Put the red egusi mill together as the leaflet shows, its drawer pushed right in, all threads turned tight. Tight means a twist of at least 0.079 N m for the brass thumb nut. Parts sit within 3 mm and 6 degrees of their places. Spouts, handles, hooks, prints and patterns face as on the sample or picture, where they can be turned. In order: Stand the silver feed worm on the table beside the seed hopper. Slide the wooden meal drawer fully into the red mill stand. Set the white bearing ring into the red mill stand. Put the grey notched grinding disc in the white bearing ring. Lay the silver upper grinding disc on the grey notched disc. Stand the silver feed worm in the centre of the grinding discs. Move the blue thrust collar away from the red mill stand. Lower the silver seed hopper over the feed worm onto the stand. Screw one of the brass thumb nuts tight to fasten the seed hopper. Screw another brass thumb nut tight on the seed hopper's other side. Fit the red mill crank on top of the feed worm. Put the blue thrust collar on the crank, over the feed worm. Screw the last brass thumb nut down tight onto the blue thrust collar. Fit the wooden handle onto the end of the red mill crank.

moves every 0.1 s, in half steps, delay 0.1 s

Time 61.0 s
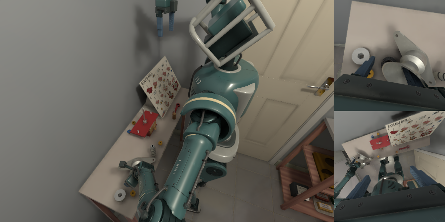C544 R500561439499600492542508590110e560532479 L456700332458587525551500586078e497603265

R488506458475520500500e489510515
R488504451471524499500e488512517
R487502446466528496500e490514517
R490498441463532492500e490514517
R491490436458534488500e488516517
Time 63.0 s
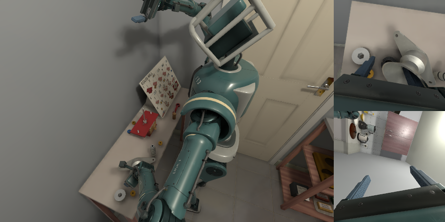C544 R476522402463481409530405508110e548556500 L456700332458587525551500586078e497603265

R432506549428516398500e494528516
R430528550428514396500
R427554546430514396500
R430580544429516394500e491518506
R437602538433520395500e493512504
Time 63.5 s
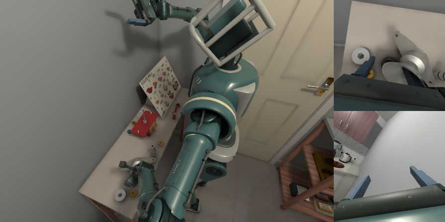C544 R459530413432479430456436563110e547561503 L456700332458587525551500586078e497603265

R447624535436526396500e492510500
R462644530440530397500e491506498
R477656526445534400500e491502496
R495664524452538403500e488498495
R516666523459542405500e488498495
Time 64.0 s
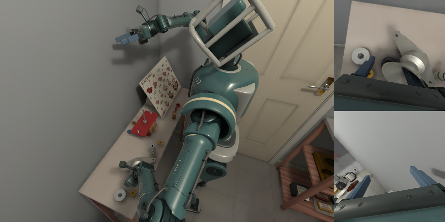C544 R448568422415523453461532586110e544564504 L456700332458587525551500586078e497603265

R535656525466546411500e488498493
R552650527472548416500e490496492
R564638528479550421500e490496492
R573622528487550429500e488496493
R579606528492548434500e490496492
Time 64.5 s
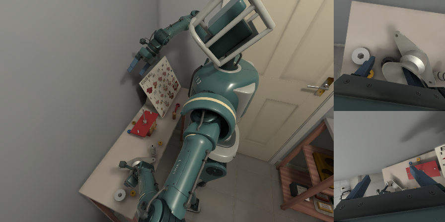C544 R461609429439574474538557572110e541563502 L456700332458587525551500586078e497603265

R581590528498546439500e490496492
R580574526501542446500e490498492
R577560522503538454500e492498494
R569546522507534459500
R562536520508530465500
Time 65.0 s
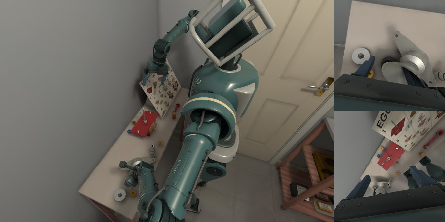C544 R482630436476597491586525545110e539563500 L456700332458587525551500586078e497603265

R553526516508524471500
R544520512507518478500
R531514509504514483500
R522508507503510489500
R511504503502506493500
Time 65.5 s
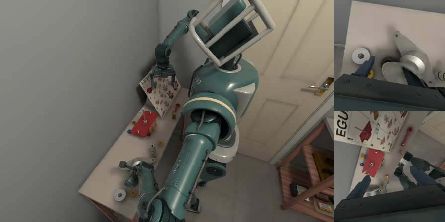C544 R495636440498600499596502528110e538563499 L456700332458587525551500586078e497603265

hold
hold
R497494486498500500500
R492488467496500499500
R486498442491500498500
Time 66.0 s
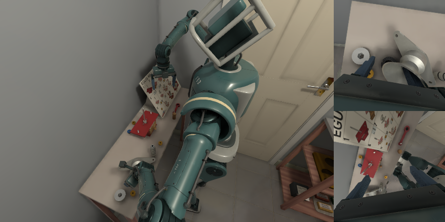C544 R495636438500600498596501526110e537562499 L456700332458587525551500586078e497603265

R483512420487502497460
R479526406483502496460e440510455
R479538402480504494460
R479546404478504495460
R482550408476504495460
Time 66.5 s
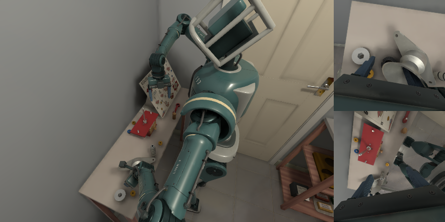C544 R490642415504599484597500524086e523565488 L456700332458587525551500586078e497603265

R482556410474504496500
R481558412474504496500
R481562414474504496500e456564463
R482566418474504496500e462564464
R481568422476504495500
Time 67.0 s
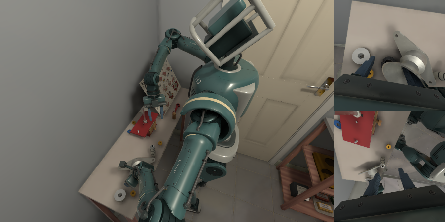C544 R485658390508592462598500520051e508580478 L456700332458587525551500586078e497603265

R482572426477504497500
R486572431479504499500
R488572441483504498500
R490560457487502499500
R492546475
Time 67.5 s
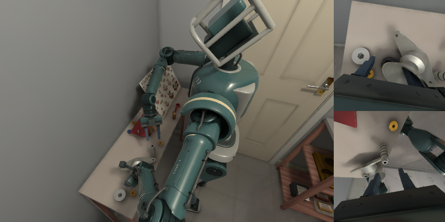C544 R481677372510583446599500517051e501601467 L456700332458587525551500586078e497603265

R495528487496502501500
R497514495
R500506498
hold
hold
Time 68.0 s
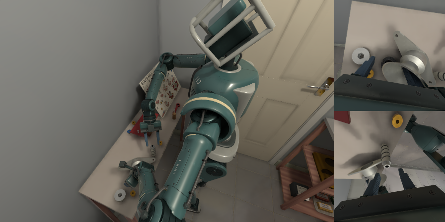C544 R480682369509582443599501516051e501608464 L456700332458587525551500586078e497603265

hold
hold
R496518501
R492536502e500520490
R496548501500502498500
R499552502
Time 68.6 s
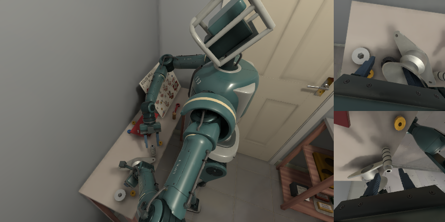C544 R479687369509582443599501516051e501610463 L456700332458587525551500586078e497603265

R500542500500500500500
R500528500
R500514500
hold
hold
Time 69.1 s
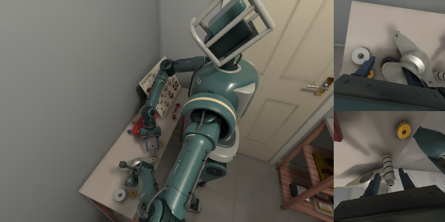C544 R480696370509582443599500516051e502617462 L456700332458587525551500586078e497603265

R500500500500500500470
hold
hold
hold
hold
hold
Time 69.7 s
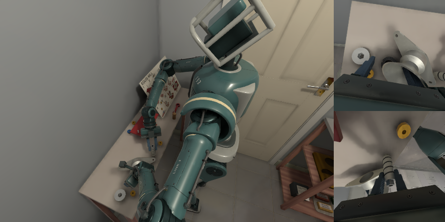C544 R480696370509582443599500516026e502617462 L456700332458587525551500586078e497603265

hold
R500500500500500500492
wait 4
R502486510
R506472523
R511456545
R515448564
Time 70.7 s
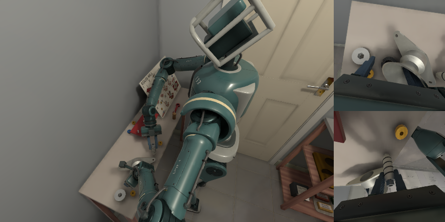C544 R480693372509582443599500516026e502615465 L456700332458587525551500586078e497603265

R521446579e527450576 L499498504
R525448587 L498494511
R526452592 L500492516
R526458592 L500492516
R526462592 L500492516
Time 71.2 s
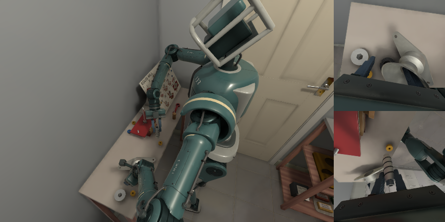C544 R486679393508582443599501516026e511603486 L455699334458587525551500586077e496604266

R527464594e569474572 L500494516
R527464596 L500496516
R528468598 L497496515
R529472596 L497498515499500496500e490508509
R528474598 L496500515497500495500e487508507
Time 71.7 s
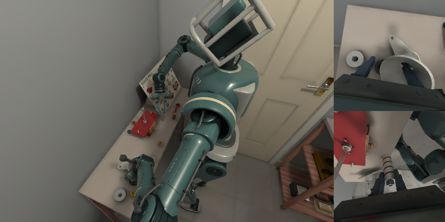C544 R494669419508582443599501516026e532597506 L455698339458587524551500586078e493604268

R528476600 L497504511494500493500
R530480600 L496506509496500493500
R529484596 L495506512496500493500
R525488587e574494517 L495506512494500493500
R519492570 L493506514497500495500
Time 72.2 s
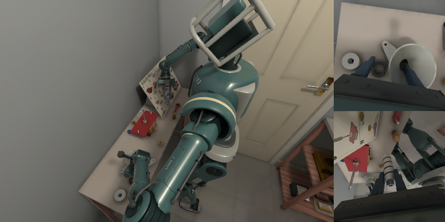C544 R503663448508582443599501516026e561595517 L454698343464591521551500586078e487606272

R515496546 L493504514497500495500
R508498523 L495506512496500493500
L495508514496500493500
L495510514497500495500
L495508512497500495500
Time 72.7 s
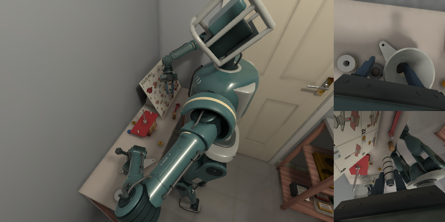C544 R505662457508582443599501516026e566595518 L452700346469593518551500586077e483607275

L496506507
hold
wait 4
L500500498
hold
hold
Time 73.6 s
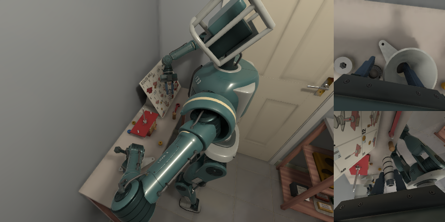C544 R505662457509582443599501516026e565595518 L451701347471594517551500586078e480608277

hold
L502488500
L502470500
L500452500
L501438496500500500492
L509430479503500505500
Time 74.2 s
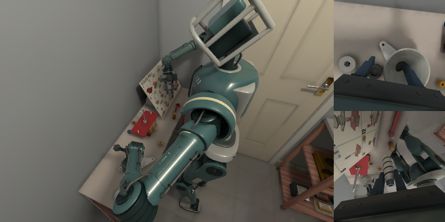C544 R505662457509582443599501516026e565595518 L452695347471594517551500586078e482606275

L523434458506500509500
L535460434508500515500
L543492422511500518500
L536536436510500516500
L524566461507500511500
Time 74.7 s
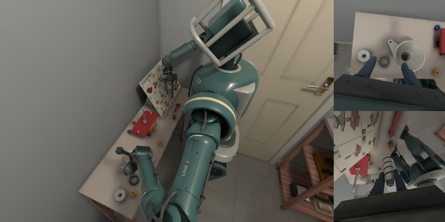C544 R505662457509582443599501516026e565595518 L458682334461590522551500586070e507599261

L511570485
L503556497
L500534502
L500518502
L500508500500500500500
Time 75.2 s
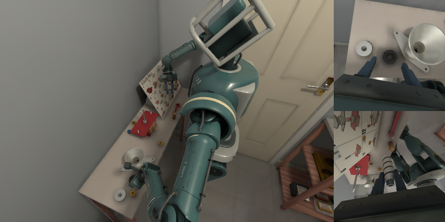C544 R505662457509582443599501516026e565595518 L462697329457587525551500586070e504601262

hold
hold
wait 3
L495508505
L488520509502502500500
L482532512
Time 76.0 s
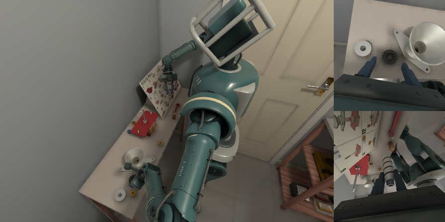C544 R505662457509582443599501516026e565595518 L461699330457587525551500586070e502602263

L480540513
L484538510e468524520
L487530507
L491522506
L491514506
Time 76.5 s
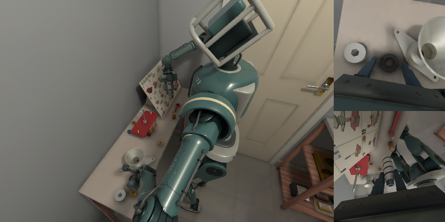C544 R505662457509582443599501516026e565596518 L457708333458587526552499586070e493607268

L495508503
hold
hold
L502500500500500500479
hold
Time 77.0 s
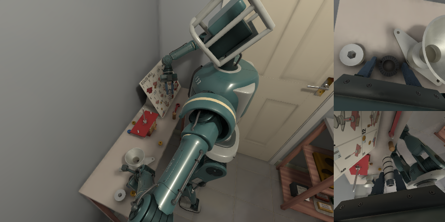C544 R505662457509582443599501516026e566596518 L456710333458587526552499586070e491608269

hold
hold
hold
hold
L505482495500500500493
L510464491500500500504
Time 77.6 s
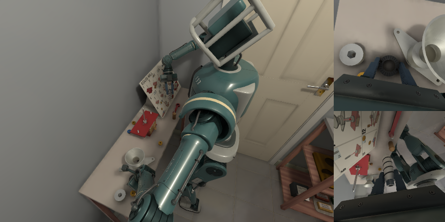C544 R505662457509582443599501516026e566596518 L456710333458587526552499586053e491608269

L516438488
L515416486
L498402490
L479398499
L462404513500500500500
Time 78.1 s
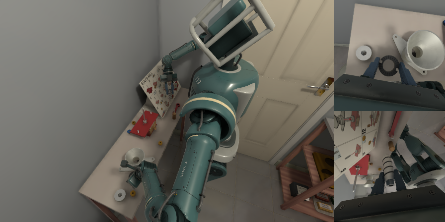C544 R505662457509582443599501516026e566596518 L458692331458587526551499586053e506600261

L453414526500498500500
L453428551500496500500
L459444576500494500500
L469454592500490502500
L482462597500488502500
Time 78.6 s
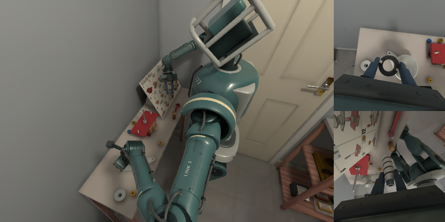C544 R505662457509582443599501516026e566596518 L447670341457587525549499587053e501600263

L495466600500488500500
L508468601500486500500e397506586
L522472600500486502500
L534476597500486502500
L547480594502484500500
